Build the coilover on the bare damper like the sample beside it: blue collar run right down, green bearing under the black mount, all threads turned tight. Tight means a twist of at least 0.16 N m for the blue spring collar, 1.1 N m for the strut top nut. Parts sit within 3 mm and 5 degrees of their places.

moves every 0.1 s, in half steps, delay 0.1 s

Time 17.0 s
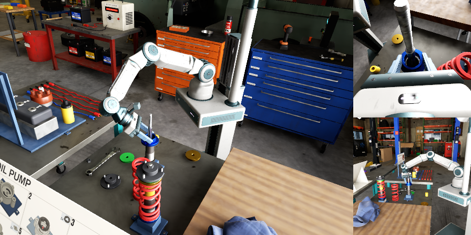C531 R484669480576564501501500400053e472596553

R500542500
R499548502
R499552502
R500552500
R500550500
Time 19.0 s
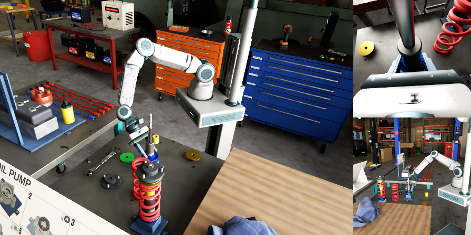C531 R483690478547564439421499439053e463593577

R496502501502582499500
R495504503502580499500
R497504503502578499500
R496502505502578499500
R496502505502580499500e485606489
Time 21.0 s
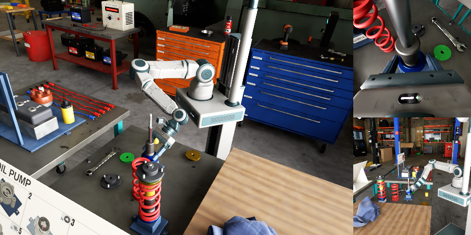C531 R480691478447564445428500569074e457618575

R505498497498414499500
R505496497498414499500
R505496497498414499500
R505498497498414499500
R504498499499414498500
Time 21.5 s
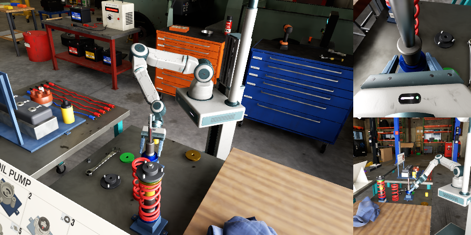C531 R482691478500564423400500499074e458602591

R504496499498414499500
R504496499498414499500e521470431
R506498502500414500500
R505498504500416500500
R507500506500416500500
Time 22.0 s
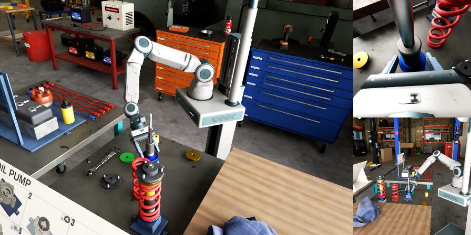C531 R483690478554564445429499430074e462597575

R507500506501414498500
R507500506500414500500
R505500506500416500491
R504498507500420500500
R503500505500426500500
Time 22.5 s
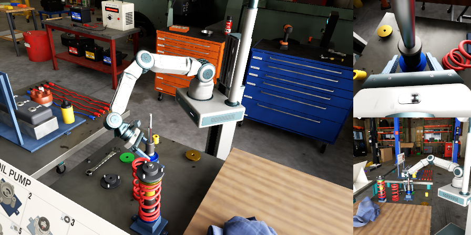C531 R483690480576564498497499400074e468612550

R503500505500440500500
R503500503501454498500
R501500502501474498500
hold
hold
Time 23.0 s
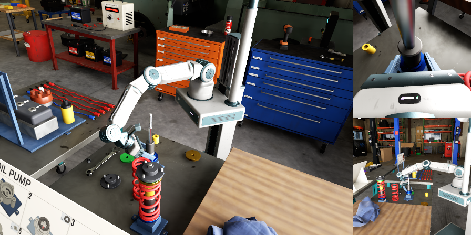C531 R483690480571564529538500407065e476620538

R502498501500500500500
hold
hold
hold
R501500498500514500486
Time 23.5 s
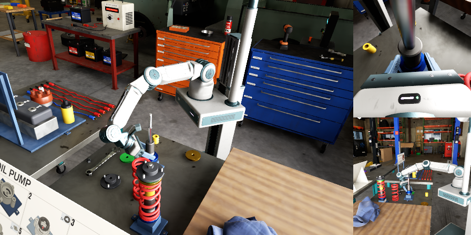C531 R483690481571564529538500407065e476620538

R501500498500530500500
R498500499500548500500
R499498496500560500500
R499498496500570500500
R497498495500574500497
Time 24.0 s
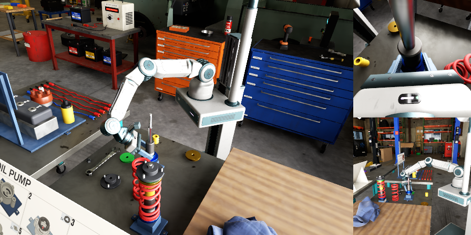C531 R484690480577564496495500400054e467610554

R495498494500576500500
R495498496502578501500
R495498496502578501500
R494498498502578499500
R494498498502578499500
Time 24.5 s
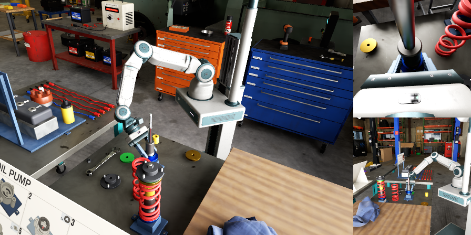C531 R483690478556564447431499427054e462597577

R494498500502578499500
R493498502502576499500
R493500502502576499500
R494500505502576499500e482550540
R494500505502576499500
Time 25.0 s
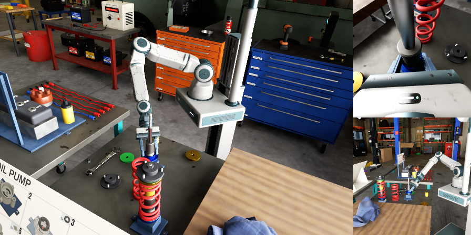C531 R482690477508564423401499489054e458602591

R496500507502576499500e486572492
R496500507501576498500e490568464
R495502509501578498500e499556433
R495502509501578498500e510550411
R497502510501578498500e517544403
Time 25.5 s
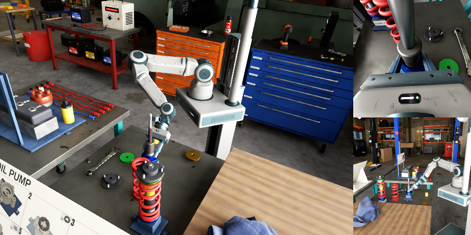C531 R480690477457564436417499556054e456618579

R497502510501576498500e527542397
R499502510501572498500e531540405
R499502510500568500500e532542416
R501502511502554501500
R502502509502538501520
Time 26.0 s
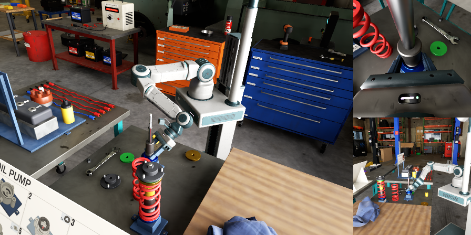C531 R479690478428564472464500593054e464628556

R502502507501508498500
R502500501500476500500e493456517
R501500498500450500500
R504498495500434500500
R504500495501424498500e466460598
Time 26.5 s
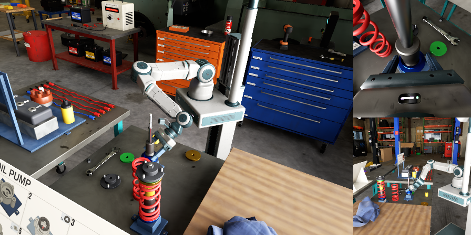C531 R480690479437564456443500582074e461619563

R504498495498418499500
R504498495498414499500e476462616
R505498497500414500500
R505498497500414500500
R505500497499414498500
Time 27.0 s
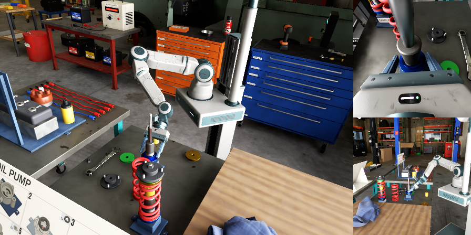C531 R481691478483564425402499521074e457607588

R505498497499414498500
R504498499498414499500
R505498497498414499500
R506498500500414500500e516482440
R505498504500414500500
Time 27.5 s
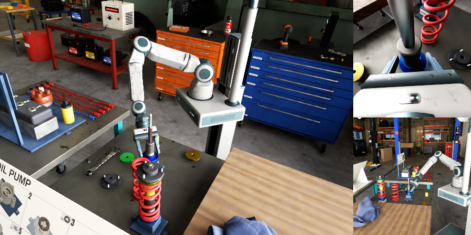C531 R482691478540564435415499447074e460597583

R507498504501416498500
R507500506501416498500
R507502506500414500500e517550403
R507502506500414500500
R505500506500416500491
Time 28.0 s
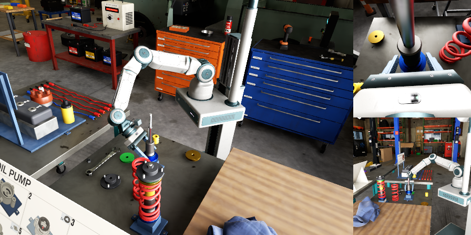C531 R483690479574565482477499403074e464607561

R505500506500420500500
R503500505500428500500
R503500505501442498500
R503500505501456498500
R501500502502476501500
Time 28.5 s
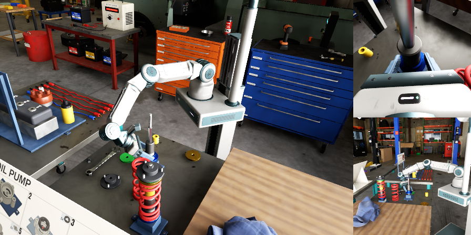C531 R483690480572564526534500406065e475620540

R502500501
R499500502500498500500
hold
hold
R502500499500516500486
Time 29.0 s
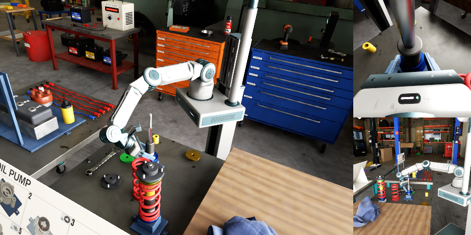C531 R483690480571564529537500407065e476621538

R502500499500532500500
R499498496498548499500
R500498494500558500500
R500498494500570500500
R498498493500576500500
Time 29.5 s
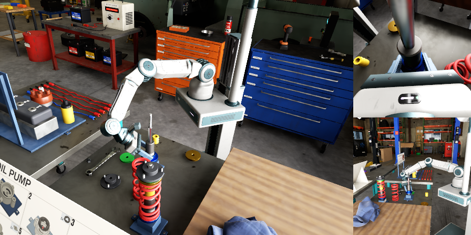C531 R484691480576565496495500400054e466611554

R497496495500578500500
R495496494500578500500
R495496496500578500500
R495496496500578500500
R494496498500578500500
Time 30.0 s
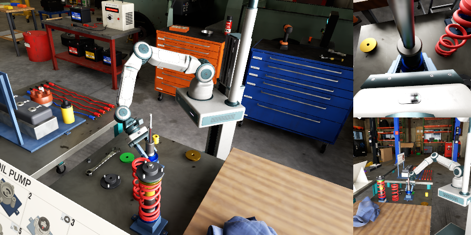C531 R483691478556564447431500427054e461599577

R494496498501578498500
R494496500502576499500
R496498501502576499500
R495498503502578499500
R497498503501578498500e482558518
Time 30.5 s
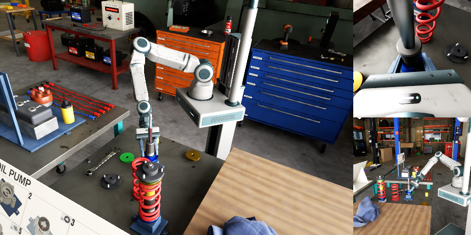C531 R482691477508564424401499489054e458601590

R496498505501576498500
R498498506501576498500e491560462
R498498508501576498500
R500498508501576498500e508548417
R500500508501578498500e519548401
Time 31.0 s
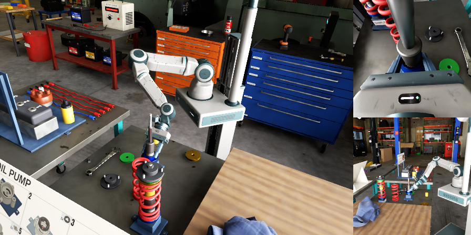C531 R480691477457564436417499556054e457616578

R499500510500578500500e527544397
R501500511500572500500e530540407
R503500511500566500500
R505500510500554500500e535514427
R506500508500538500520e529494446
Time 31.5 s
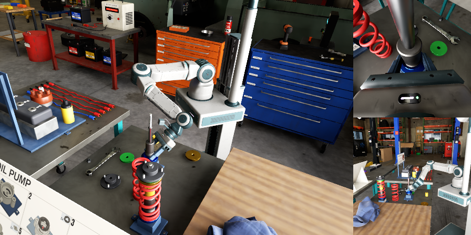C531 R479691478428564472464500593054e464624555

R505500506501508498500e508480486
R502496501500476500500e489474524
R499498498500450500500
R501500496498434499500e468464580
R501500496498424499500
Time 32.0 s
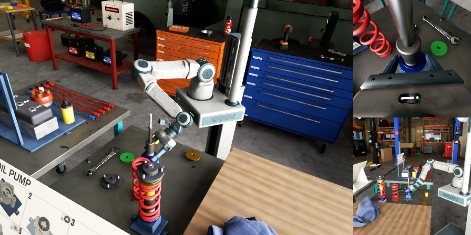C531 R480691478437564456443500582074e462617562

R503500497500418500500e469460610
R506498495500416500500
R506498495499414498500e485460604
R505498497499414498500
R505498497498414499500
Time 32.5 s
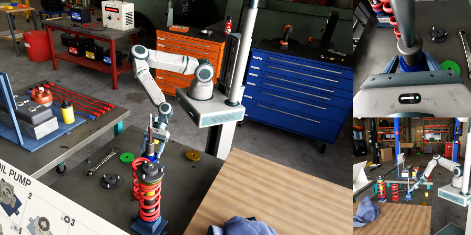C531 R481691478484564425402500521074e457606587

R506498495498414499500
R505498497500414500500
R504498499500414500500
R506498502500414500500e511492449
R505498504500416500500
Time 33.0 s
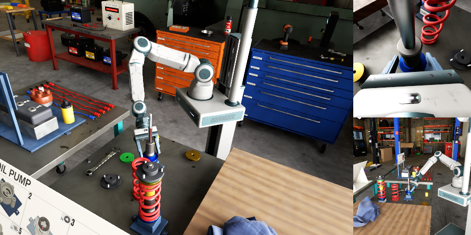C531 R483691478540565435415499447074e460597584

R507498504499416498500
R507500504501414498500
R507502506500414500500
R507500506500416500500
R504500507500416500491
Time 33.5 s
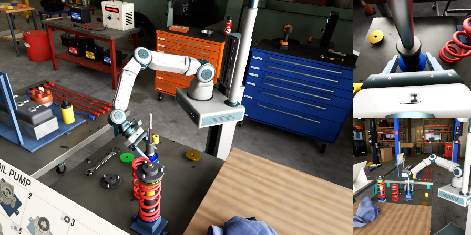C531 R483691479574565481476499403074e463609563

R503500505500420500500
R505500506500426500500
R505500506501440498500
R503500503501456498500
R501500502500476500500
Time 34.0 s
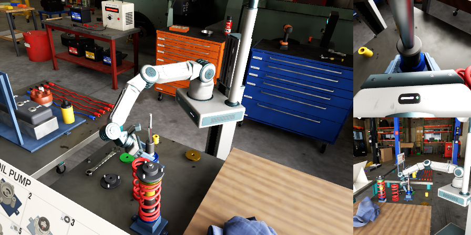C531 R484690480572564526534500406065e474622540

hold
hold
hold
R501500498500514500486
R501500496500530500500
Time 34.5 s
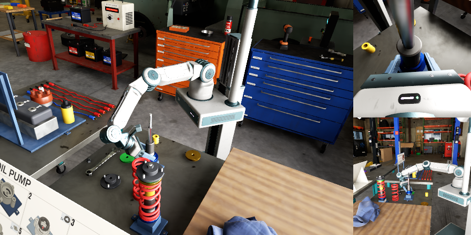C531 R484691481572564527535500406054e474621540

R502498494500548500500
R500498494500560500500
R500498494500570500500
R498498493500576500500
R498498493500578500500e471440596
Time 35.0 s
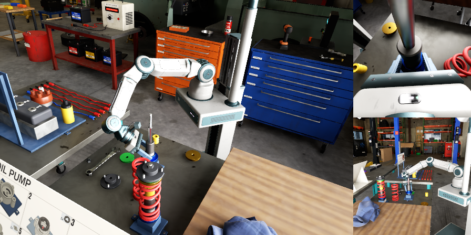C531 R484691479575565486481500402054e464610561

R498498493501578498500
R495498494501578498500
R495498496500578500500
R494498498502578501500
R494498498502578499500
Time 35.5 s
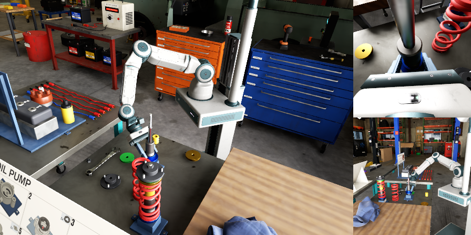C531 R483691478548564440422499438054e460599582

R494498500502578499500
R493498502502576499500
R495498503502576499500
R494498505501576498500e487542509
R496498505501578498500
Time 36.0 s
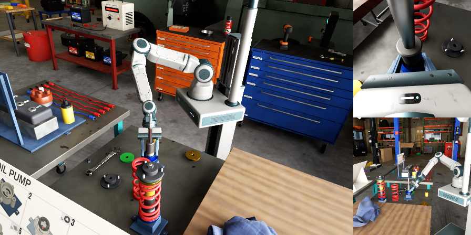C531 R481691477497564423400499503054e458603590

R496500507501578498500e494550456
R496500507501576498500e501546434
R497500510501576498500e508544419
R497500510501578498500e519542403
R499500510501578498500e526542401
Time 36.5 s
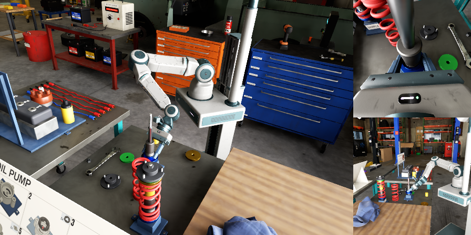C531 R480691477449564443426500567054e459615571

R499500510500574500500e530540407
R501500511500566500500e530538421
R503500511500554500500
R503500509500538500520e525508453
R505500506500508500500
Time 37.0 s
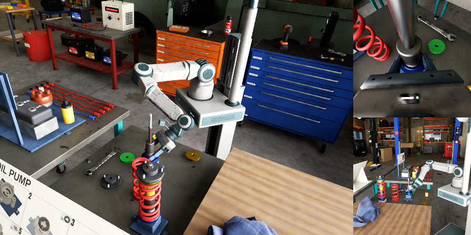C531 R479691479427564477470500595069e466622552

R504498501500476500500
R499500498501450498500
R501500496500434500500e465464581
R504500495498424499500
R506500493498418499500e470462606
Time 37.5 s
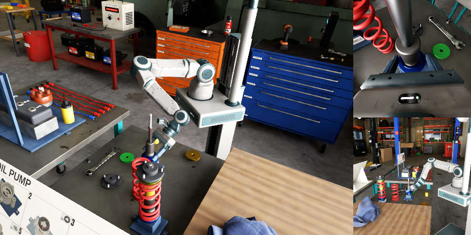C531 R480691478444564448432500573074e460614567

R506498495500414500500e474460613
R503498497500414500500
R503498497499414498500
R505500497499414498500
R505498497498414499500
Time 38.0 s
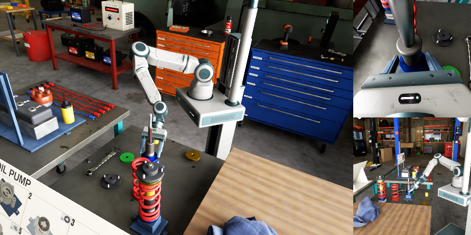C531 R482691477496564424400500506074e458602589

R504498499498414499500
R504498499500416500500
R506498502500416500500e511492451
R508498502500414500500
R507498504501414498500
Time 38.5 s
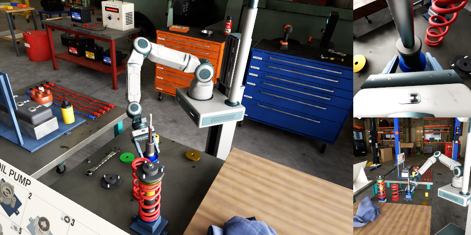C531 R483691478550564442424499435074e460599581

R507500506501414498500
R507502506501414498500
R507502506500416500500
R505500506500416500491
R505500506500420500500
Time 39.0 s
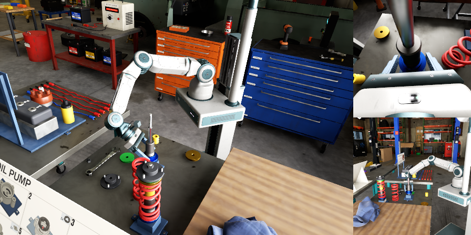C531 R483691479576565493491500400065e465613557

R503502505500428500500
R503500505500442500500
R501500504501456498500
R501500502501476498500
hold
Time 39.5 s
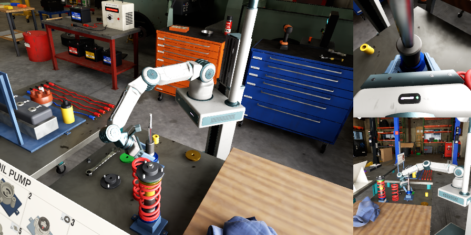C531 R483691480571564528537500407065e475623539

hold
hold
R501500498500514500486
R501498498500530500500
R499496498500546500500
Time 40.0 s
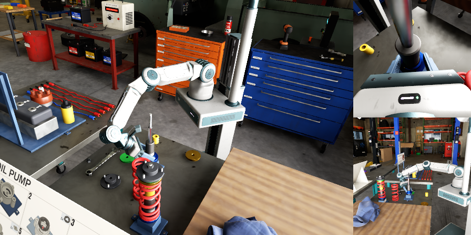C531 R483691480574564522528500404053e472621543

R500496494500558500500
R500496494500570500500
R498496493500576500500
R498496493500578500500
R497494495500578500500
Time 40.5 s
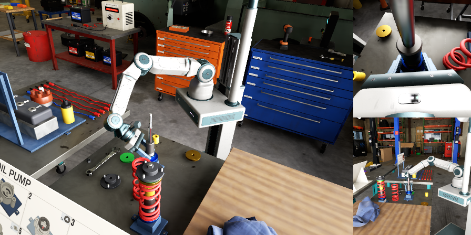C531 R484692479572564475467500405054e462608566

R495494494502578501500
R495494496502578501500
R494494498500578500500
R494494498501578498500
R494494500501576498500
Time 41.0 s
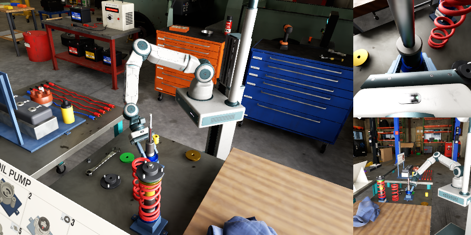C531 R483692478538564434414499449054e459599585

R493496502502576499500
R495496503502576499500
R494496505500578500500e487538509
R496496505500576500500
R496496507501576498500e496544457
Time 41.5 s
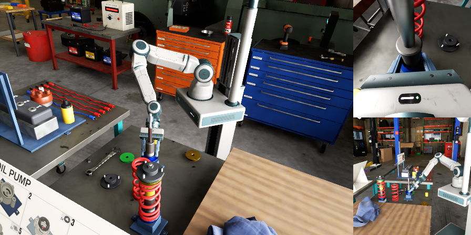C531 R481691477481564426403499524054e457605587

R496496507501576498500e503542434
R498496508500578500500e509542415
R497498510500578500500e516540407
R497498510500576500500e525540403
R499498510500572500500e529538411
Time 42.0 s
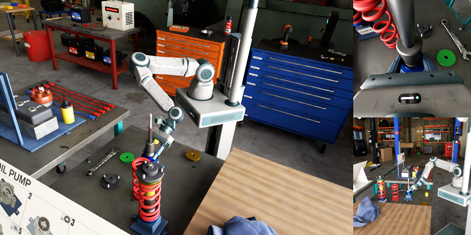C531 R480691478441564451435500576054e460616566

R499498510499566502500e533536418
R501498511499554502500
R503498509500538500520e525506453
R503498505500508500500
R503496503500478500500
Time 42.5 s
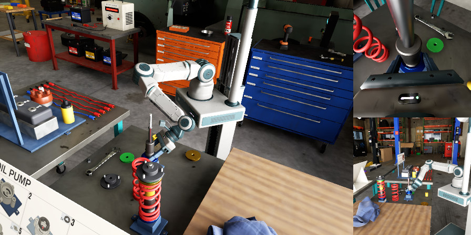C531 R480691479427564474467500594074e466620552

R499500498500452500500
R501500496500434500500e468464578
R504498495498422499500
R506498495499418498500e469462610
R506498495500414500500
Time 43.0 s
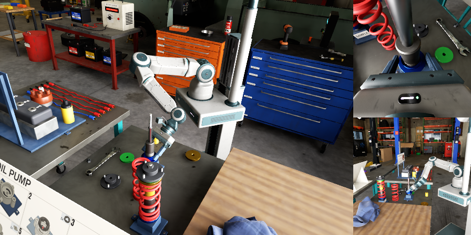C531 R480691478452564440422500562074e459610572

R506500495500414500500e484462602
R506498495500414500500
R505498497499414498500
R505498497499414498500
R504498499498414499500
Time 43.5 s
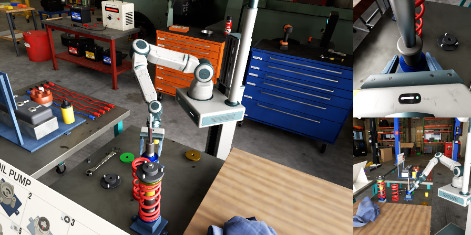C531 R482691478507564424400500490074e459600589

R504498499500414500500
R504500501500414500500
R506500502500414500500e506516439
R507500506501416498500
R507498504501416498500
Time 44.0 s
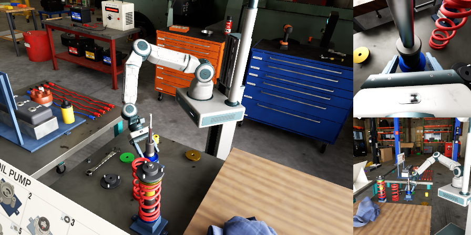C531 R483691478558565450436499424074e460601577

R507500506500414500500
R507502506500414500500
R504502507500416500491
R502500507502420501500
R503500505502428501500
